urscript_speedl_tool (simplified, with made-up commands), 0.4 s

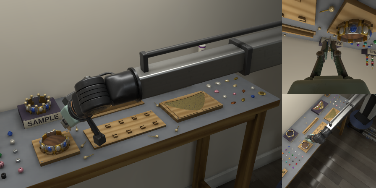R -209 521 749, -44 70 56, -68 15 -72, 7. Base. Camera 1447, 0 50 87, 100 0 0

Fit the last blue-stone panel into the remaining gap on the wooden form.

speedl(in_tool([0.004, 0.007, -0.003, 0.01, 0.00, 0.00]), a=5)
rq_move(239)
set_base([0.000, 0.000, 0.000])
